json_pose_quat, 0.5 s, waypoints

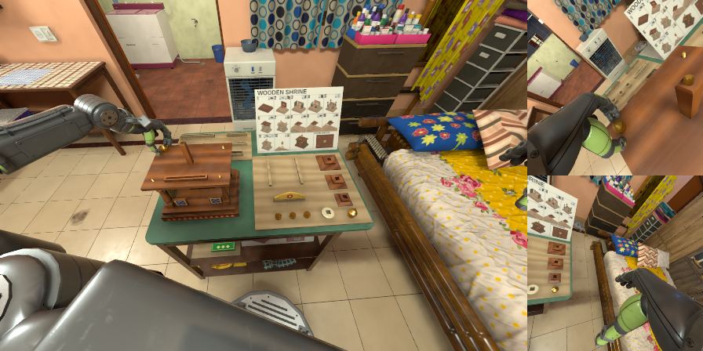R 409 -320 1182, 0 0 -100, 96 -26 0, 96, tips 15 -12 123, 21 106 124, 4 106 125, -13 107 122, -28 104 102. L 453 518 985, -1 0 -100, -99 -10 1, 37, tips 15 -21 124, 24 -73 125, 7 -73 125, -10 -41 66, -21 -39 59. Base. Head 18 50. Camera 94 25 1418, 61 20 -77, 31 -95 0
{"right": {"position": [0.409, -0.320, 1.182], "rotation": [0.002, -0.795, -0.607, 0.001], "gripper": 0.096, "thumb": [0.015, -0.012, 0.123], "index": [0.021, 0.106, 0.124], "middle": [0.004, 0.106, 0.125], "ring": [-0.013, 0.107, 0.122], "little": [-0.028, 0.104, 0.102]}, "left": {"position": [0.453, 0.518, 0.985], "rotation": [0.004, 0.742, -0.670, -0.002], "gripper": 0.037, "thumb": [0.015, -0.021, 0.124], "index": [0.024, -0.073, 0.125], "middle": [0.007, -0.073, 0.125], "ring": [-0.010, -0.041, 0.066], "little": [-0.021, -0.039, 0.059]}, "base": [0.000, 0.000, 0.000], "head": [0.314, 0.874]}

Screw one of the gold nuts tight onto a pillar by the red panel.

{"right": {"position": [0.409, -0.320, 1.183]}, "left": {"position": [0.454, 0.518, 0.985], "rotation": [0.004, 0.960, -0.279, 0.002], "little": [-0.021, -0.039, 0.060]}}
